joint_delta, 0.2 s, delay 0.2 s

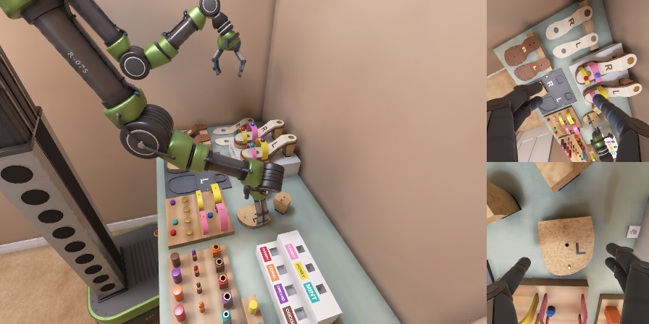R joints 26 18 52 37 -88 61, 506 -354 862, 0 0 -100, -8 -100 0, 112, tips 0 -65 145, 12 64 147, -12 64 147. L joints -11 24 105 19 -92 157, 604 81 1211, 0 0 -100, 75 -66 0, 74, tips 0 46 145, 12 -45 147, -12 -45 147. Torso joints 835. Base. Camera 188 -795 1539, 39 66 -64, 88 -47 5

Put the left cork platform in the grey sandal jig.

R499554344507583438501t500500500i500500500m500500500 L500500501500500500501t500500500i500500500m500500500 B500500500
